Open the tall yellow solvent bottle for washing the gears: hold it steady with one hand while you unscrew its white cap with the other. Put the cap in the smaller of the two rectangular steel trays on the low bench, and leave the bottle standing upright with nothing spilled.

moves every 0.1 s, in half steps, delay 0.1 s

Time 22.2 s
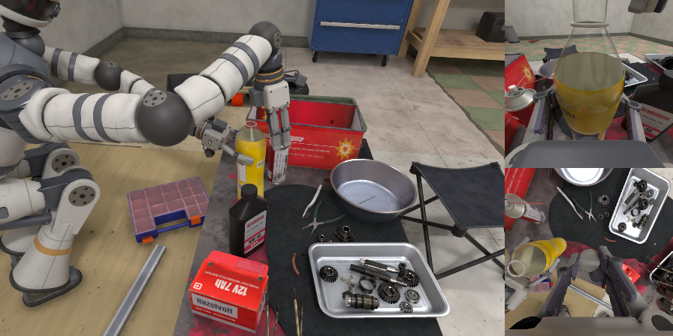C538 R520602414521598498535491407031e466562367 L505631444592526469468500405075e394596490

R557574403502514478500
R554578405501514480500
R552580406501512480500
R552584406502512478500
R550592412501510480500
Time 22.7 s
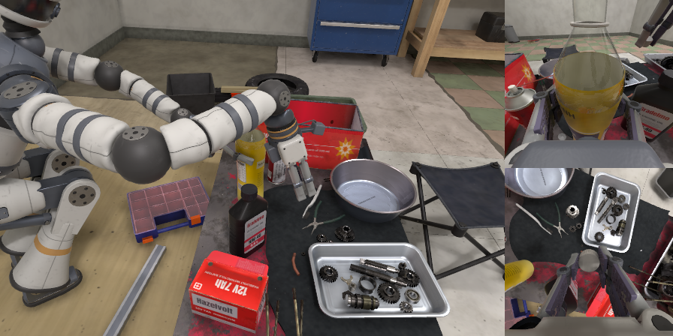C538 R534620390537593496522487403031e460570352 L505631444592526469468500405075e394596490

R546598419503508482500
R543602423503506482500
R543602423503506482500
R542600426501506482500
R539598432500504484500
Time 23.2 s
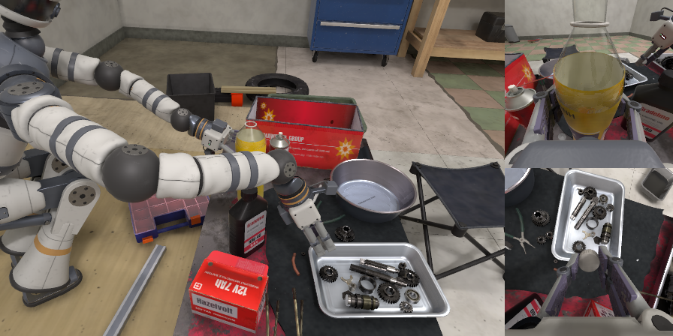C538 R545644371550587495514486402031e456575347 L505631444592526469468500405075e394595490

R533594445500504485500
R529588460501502490500
R523580477
R518572488
R513560497499502498500
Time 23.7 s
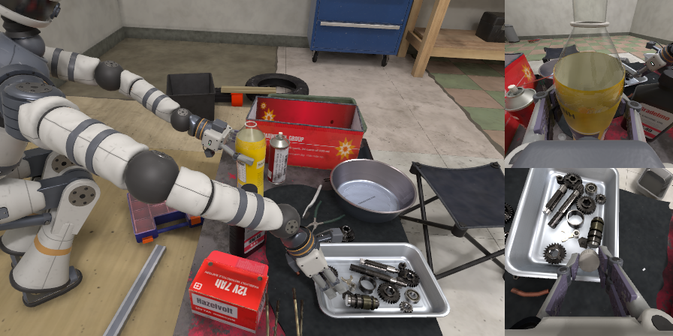C538 R552666360556582494511485402031e461583355 L505631444592526469468500405075e394595490

R512548501
R510534503
R506522502
R502512501
hold
